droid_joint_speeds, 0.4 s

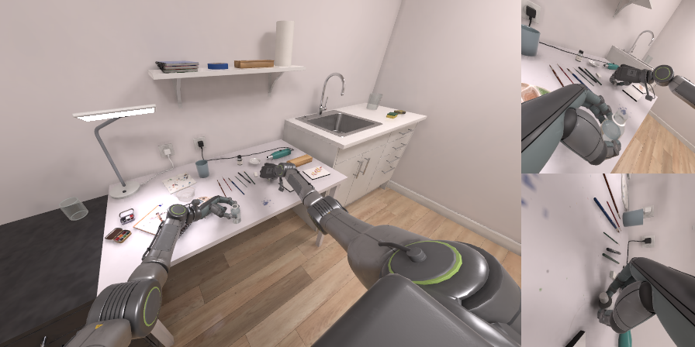R joints 41 34 46 43 -37 -75, 876 -582 22, 47 -53 -71, 75 66 0, 10, tips 18 36 148, 18 76 149, 8 52 81, -11 48 72, -25 48 65. L joints 56 -14 32 66 -57 -10, 695 -260 63, -47 -75 -47, -85 53 0, 37, tips 18 -27 148, 28 -82 149, 7 -82 149, -11 -48 74, -25 -47 67. Torso joints 667. Head -32 34. Camera 133 -50 674, 70 -44 -56, -53 -85 0

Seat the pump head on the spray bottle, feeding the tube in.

[0.05, 0.11, 0.38, 0.02, -0.66, 0.46, 1.00, 0.000, 0.000, 0.000, 0.000, 0.000, 0.000, 0.000, 0.000, -0.007, 0.000, 0.003, -0.008, -0.001, 0.001, -0.006, 0.01, 0.00, -0.04, 0.02, 0.01, -0.04, 0.80, 0.000, 0.000, 0.000, 0.000, 0.000, 0.000, 0.000, 0.000, 0.000, 0.000, -0.003, -0.008, -0.002, -0.001, -0.009, 0.000, 0.00, 0.00]
